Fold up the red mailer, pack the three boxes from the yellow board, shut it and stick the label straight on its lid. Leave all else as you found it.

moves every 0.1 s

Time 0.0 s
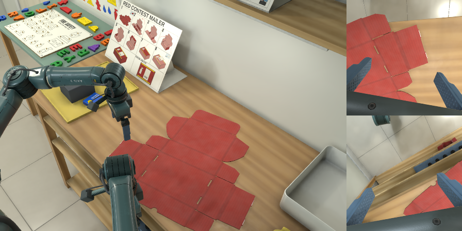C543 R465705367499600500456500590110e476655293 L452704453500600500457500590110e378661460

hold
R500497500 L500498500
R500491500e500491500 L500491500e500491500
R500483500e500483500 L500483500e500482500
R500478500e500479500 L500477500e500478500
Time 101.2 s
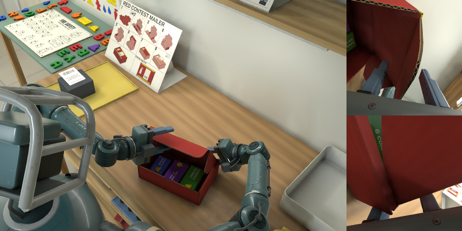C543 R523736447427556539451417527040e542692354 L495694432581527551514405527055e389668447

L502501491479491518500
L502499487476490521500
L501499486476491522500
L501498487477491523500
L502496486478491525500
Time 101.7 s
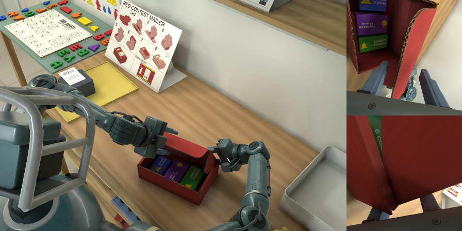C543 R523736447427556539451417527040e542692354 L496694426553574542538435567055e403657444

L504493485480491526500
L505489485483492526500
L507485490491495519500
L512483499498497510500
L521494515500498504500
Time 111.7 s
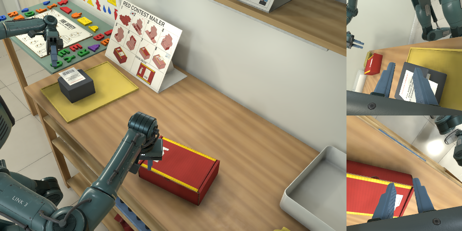C543 R470707413492598515400492498030e441666339 L369710556524538411468590530032e303674552

B500530481
B500529482
B500527483
B500525484
B500524485
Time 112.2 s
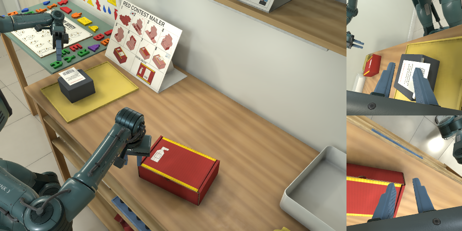C543 R463707417493598516400492505030e428666345 L371710567518538409470590532032e305674568

B500522486
B500520487
B500518488
B500516490
B500514491
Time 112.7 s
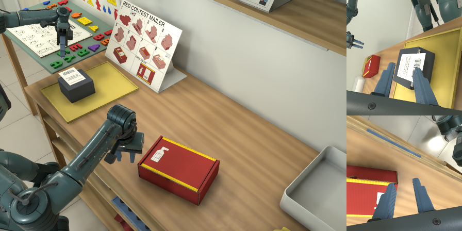C543 R457707421494598516401492510030e419666351 L373710574513538408472590533032e307674579

B500512492
B500510493
B500508495
B500506497
B500504498
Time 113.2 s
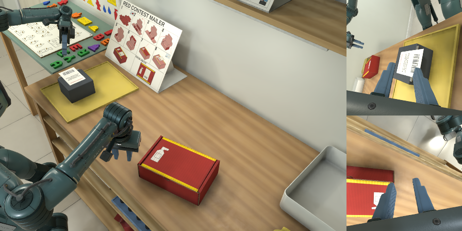C543 R455707422494598516401492512030e415666353 L374710577512538408472590534032e308674584

hold
hold
hold
L501513494498500498500
L503526488496501497500
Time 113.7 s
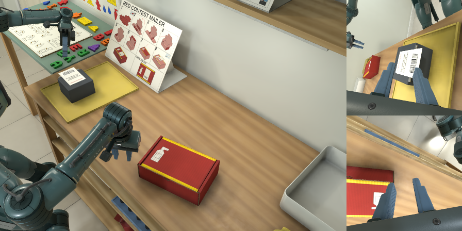C543 R455707422494598516401492512030e415666353 L374714575512536407474591532032e308675584

L504531486495501497500
L503529486496500497500
L502520484496500497500
L503511483497500497500
L503504482498500498500
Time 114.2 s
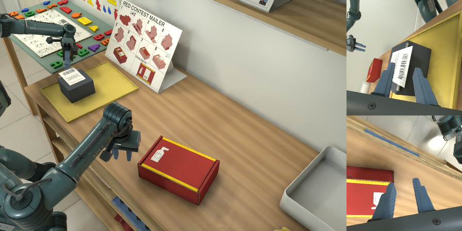C543 R455707422494598516401492512030e415666353 L376725567513528405480595525032e310680583

L503500483498500499500
L501500490
L500500497
hold
L500500500500500500468
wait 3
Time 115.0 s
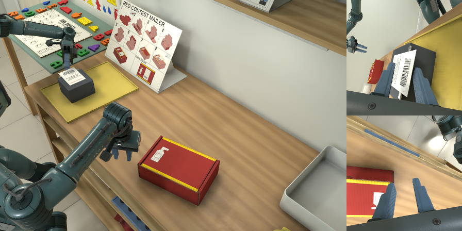C543 R455707422494598516401492512030e415666353 L377725563513527405480595524032e308680583

hold
hold
hold
hold
hold
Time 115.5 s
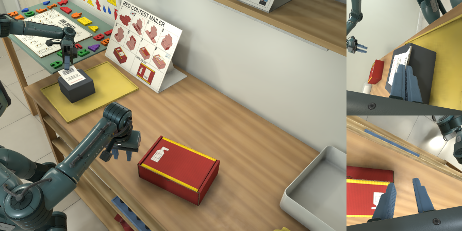C543 R455707422494598516401492512030e415666353 L377724563513527405480595524000e308680583

hold
L500500500500500500500
hold
hold
R499500494 L497480504505500503500
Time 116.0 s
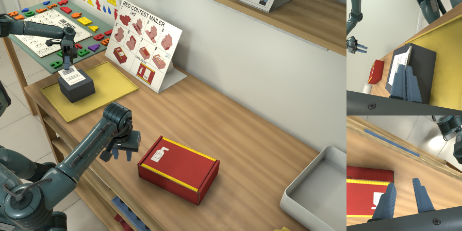C543 R455707422494598516401492512030e415666353 L377724563513528405480595525000e308680583

R499500488 L495459506508500507500
R498500485 L499452499509499507500
R498500485 L507458488507497506500
R498500486 L518473472504494505500
R498500486 L527488458502491502500
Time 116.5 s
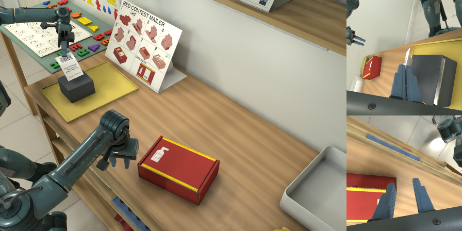C543 R454707414494598517401492512030e411666348 L381703555515541410467588535000e301671584

R498500486 L532496452500490501500
R498500485 L532498451500491501500
R499500485 L532499451500491500500e512502502
R499500486 L533498451500490500500e517505501
R498500486 L533498451500490500500e520507501
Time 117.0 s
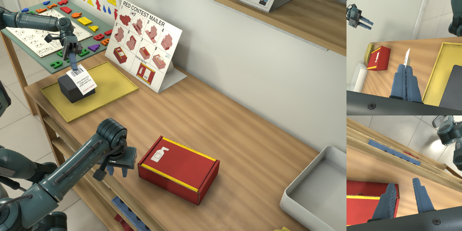C543 R453707406494598517401492512030e406666344 L399701528530542415460587529000e306672584

R498500486 L532500452500490500500e525509500
R499501485 L533499452500490500500e531510499
R499500486 L533498451500490501500
R498500486 L532498451500490501500
R498500486 L532498452500490500500
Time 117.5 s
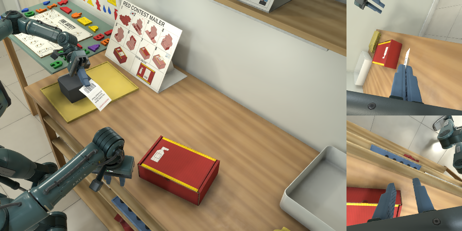C543 R452707398494598517401492512030e402666340 L416700501545543422455586521000e324677583

R498500485 L533499452501490500500
R498500486 L533499451501491500500
R498500486 L532499453500491500500
R498500486 L531499454500490501500
R499500486 L531499453501490501500
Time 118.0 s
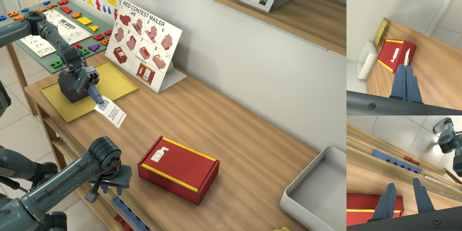C543 R451707390494598517401492512030e397665336 L433699475557544431450586514000e353672574

R499500486 L533499452501490500500
R498500485 L534499452501490500500
R498500486 L533499452501490500500e541517452
R498500486 L532499452501490500500e537513448
R499500486 L533499453501490500500e533509445
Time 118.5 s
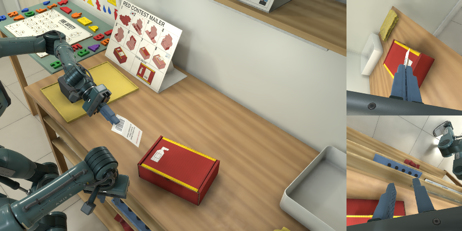C543 R451707383494598517401492512030e392664333 L451698448568545442448585506000e377681549

R499500485 L533500452500490501500e529505441
R498500486 L531499454500490500500e522511438
R498500491 L519500470501494500500e511513457
L506502490
hold
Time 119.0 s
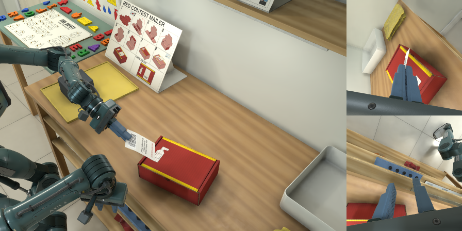C543 R450707378494598517401492512030e389664331 L461697433573546450447585500000e386685526

hold
hold
hold
hold
L501501500
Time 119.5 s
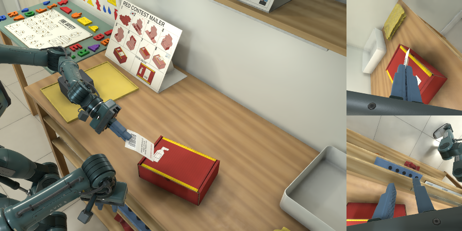C543 R450707378494598517401492512030e389664331 L461698433573546450447585500000e386685526

hold
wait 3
B500499501
B499496503
B498494505
L500500499 B498492507
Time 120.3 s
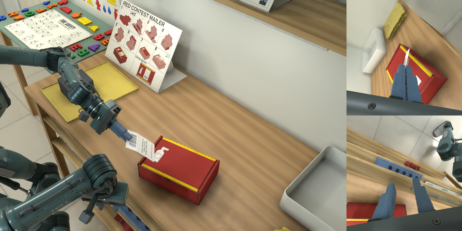C543 R451707377494598517401492511030e390664330 L462698433574546450447585500000e385685525

B498490509
B497488511
B496486512
R500500500 B496484514
B496482516
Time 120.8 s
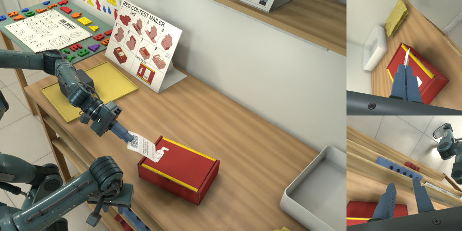C543 R455707376493598516401492507030e396664326 L463698431576546454447585498000e383685520

B495480517
B495479519
B494477520
B494475522
B494474523
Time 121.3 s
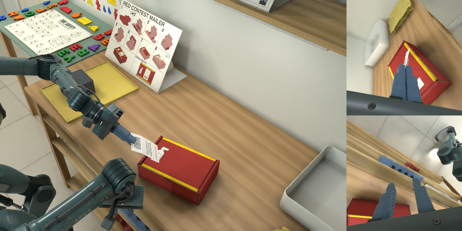C543 R461707374492598516400492499030e407664320 L466698430579546460447585494000e379685512

B493472524
B493471526
B493469527
B493468528
B492467529
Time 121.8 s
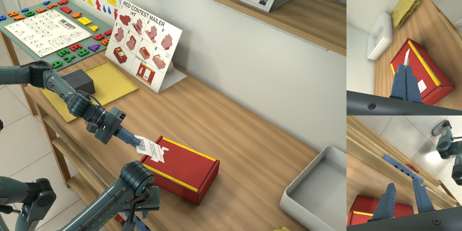C543 R471707371490598515401492489030e422664312 L470698427583546468448585488000e375685501

B492466530
L500500500500499500500 B492465531
B491464532
B491463533
B491462533
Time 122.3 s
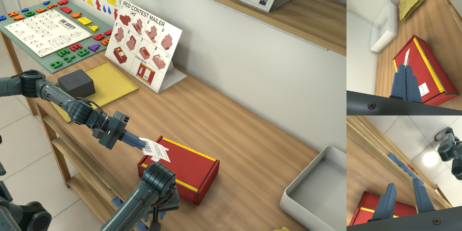C543 R482707370489598513403492477030e441664305 L474698426586546479450585482000e371685487

B491461533
B491461534
B491461535
B491460535
B491460535
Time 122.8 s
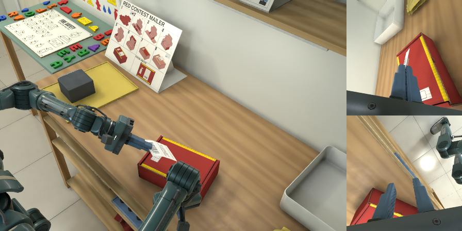C543 R495707370487598512407492464030e463664300 L480698424588546490453585475000e369685471

B491460535
B491460535
B491460535
B491460535
B491461534
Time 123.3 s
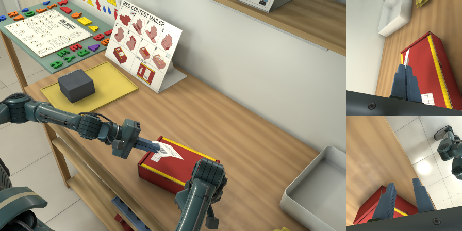C543 R508707372485598510413492452030e486664299 L485698423589546503457585469000e370685455

B491461534
B491462534
B491462533
B492463532
B492464531
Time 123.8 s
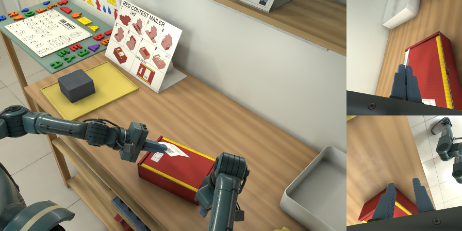C543 R520707375484598508420492441030e507664299 L491698423588546514461585464000e372685439

B492465531
B492466530
B492467529
B492469528
B493470526
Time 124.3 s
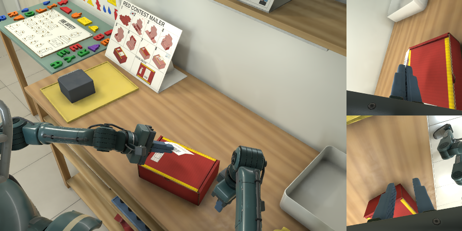C543 R530707379483598506427492432030e526664303 L496698424586546524466585460000e376685426

B493471525
B494473524
B494474523
B494476521
B494478520
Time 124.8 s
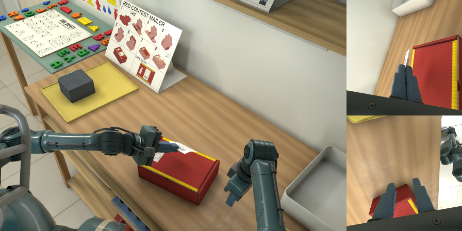C543 R538707384483598504433492426030e541664307 L500698425583546532470585457000e380685416

B495479518
B496481517
B496483515
B496485513
B496487511
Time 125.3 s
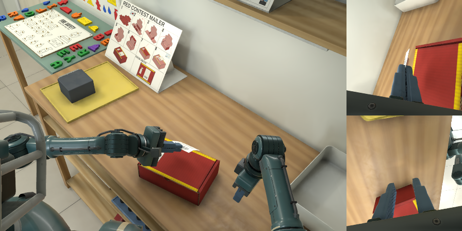C543 R543707387483598503438492422030e551664310 L502698425581546537472585455000e383685409

B497489510
B498491508
B498493506
B499495505
B499497503
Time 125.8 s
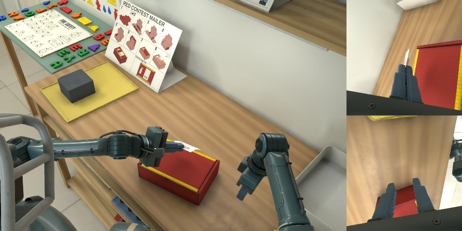C543 R545707388482598503441492420030e555664312 L503698426580546539474585454000e385685406

hold
hold
R500500500
hold
hold
R498500503500500500470 L500503500
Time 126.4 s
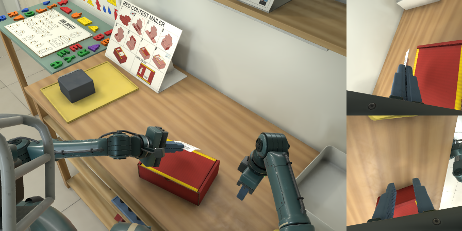C543 R545707388483598503441492420030e555664312 L503698426580546539474585454000e385685406

R490501519500498497500 L498516501
R482501536499496495500 L497530502
R477501544499496494500 L496536502e494529490
R477502544499496494500 L496534499502500499500e494531488
R477502543500496494500 L495528495505500497500e492530487
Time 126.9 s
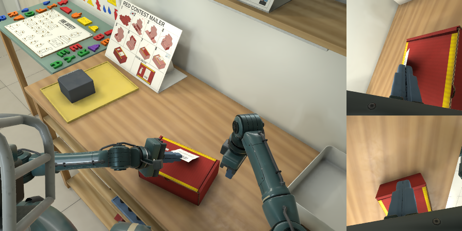C543 R536707406491600501445495416000e553666333 L502712426580545540474586455000e383697402

R477502543500496494500 L494522491507500496500e491532484
R476502542500496494500 L495519492506500496500e492533481
R473503540500497495500 L497516494506500496500e495527483
R467505534500498497500 L498515496505500497500e496520486
R464508525 L499513496504501498500e497518486
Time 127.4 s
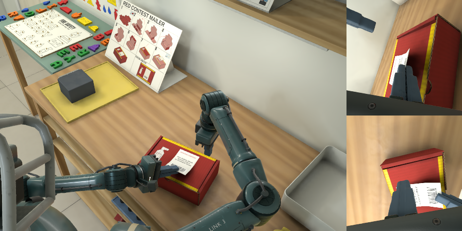C543 R521709428500600499450499413000e543667358 L500723422583535544480592465000e379712393

R476506514 L499508498503500499500
R492502504
L500500500500500500500
hold
R499503502
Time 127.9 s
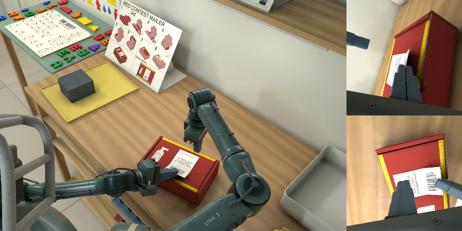C543 R515711432500600500450500413000e540668362 L499725422583533545481593467000e379715391

R492516510
R485529518
R485534520
R487532516
R492525509
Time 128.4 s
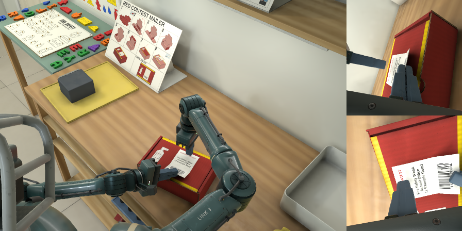C543 R508725440500600499450499413000e533674369 L499725422583533545481593467000e379715391

R498518503
R501509500e501499499
Re501499499
R501506500
hold
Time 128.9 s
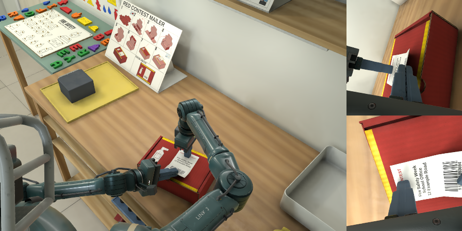C543 R508728441500600500450500413000e532674370 L499725422583533545481593468000e379715391

L500500500500500500514
L501497501
L500494501
L493497496
L485498491
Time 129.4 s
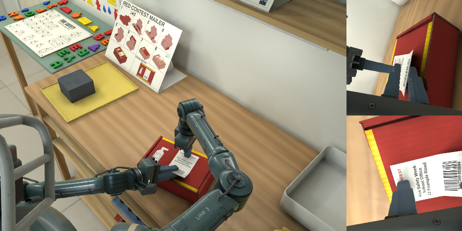C543 R508728441500600500450500413000e532674370 L498723421583532545481593468014e378715391

L481500491
R501505499 L481499491500500500516
R500499498 L478494489e478502501
R498493494 L474489487e476499502
R491491484 L473489485e475501500
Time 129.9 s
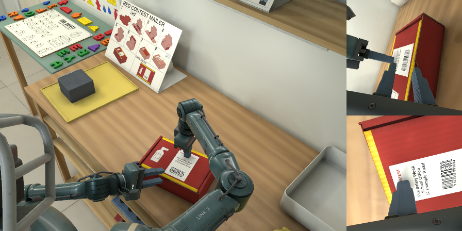C543 R507727440500600500450500413000e533674369 L486720415583532545481593468030e366717391

R486495476 L475492485
R490503482 L485496491
R496508493
R499510499
R500509499
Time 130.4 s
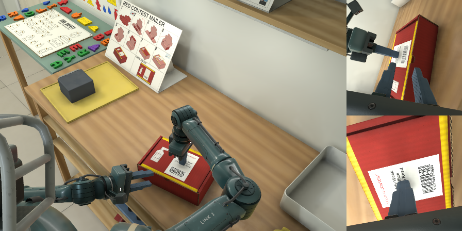C543 R503728433500600500450500413000e536675365 L479718411583532545481593468030e360718390

R500506499
R500505499
R499498498
R497491495
R491490485
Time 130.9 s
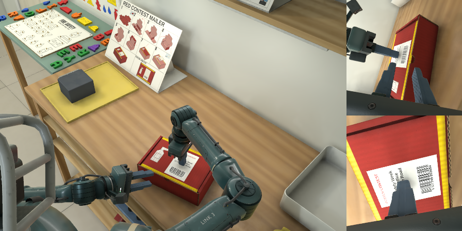C543 R503727432500600500450500413000e537675364 L479718411583532545481593468030e360718390

R486496476e509498489
R490504482e507499491
R496509493
R499510498 L500501500
R499509499
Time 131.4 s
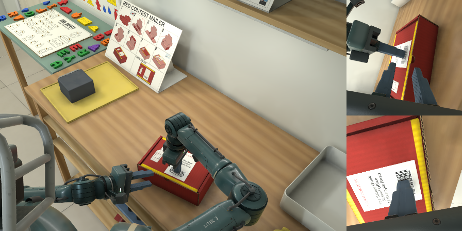C543 R499729424500600500450500413000e539675361 L479718411583532545481593468030e360718390

R499506500
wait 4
L500500501
hold
hold
R501488498 L500500501
R504470496500502501540
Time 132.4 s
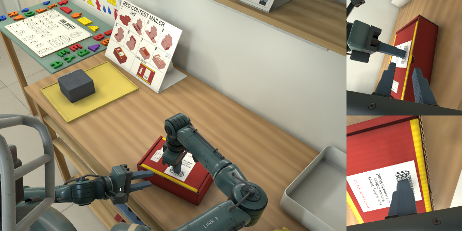C543 R499727424500600500451500413000e540675361 L479718411583532545481593468030e360718390

R512462490501506502540
R520468482501509504540 L500499500500500500540
R528474476501512505540 L500494500500500500540
R534476472501515506540 L500488500500500500540
R536477469502516506540 L500485500500500500534
